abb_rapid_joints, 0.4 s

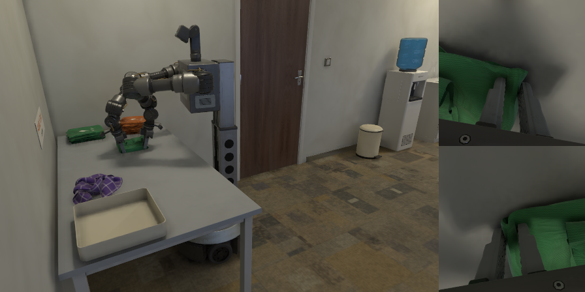R joints 88 -16 -130 54 -65 27 -26, 528 -8 799, -16 -13 -98, 17 -98 10, 16. L joints 89 -14 -122 106 -67 -25 40, 400 -32 801, 29 -3 -96, -16 98 -8, 17. Torso joints 734. Base. Camera 421 1768 1454, -26 -90 -36, -96 28 -2
T_ROB_R: MoveAbsJ [88.2,-16.2,-130.2,54.5,-65.4,27.4,-25.7], vmax, fine, tool0;
T_ROB_R: g_MoveTo 16.3;
T_ROB_L: MoveAbsJ [89.0,-14.1,-121.7,105.9,-66.7,-24.6,40.0], vmax, fine, tool0;
T_ROB_L: g_MoveTo 17.0;
Set_torso [733.8];
Set_base [0.0,0.0,0.0];

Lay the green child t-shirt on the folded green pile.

T_ROB_R: MoveAbsJ [87.8,-16.1,-130.6,53.9,-65.2,27.8,-26.2], vmax, fine, tool0;
T_ROB_R: g_MoveTo 4.8;
T_ROB_L: MoveAbsJ [88.7,-14.3,-121.8,105.2,-66.3,-24.6,39.1], vmax, fine, tool0;
T_ROB_L: g_MoveTo 4.4;
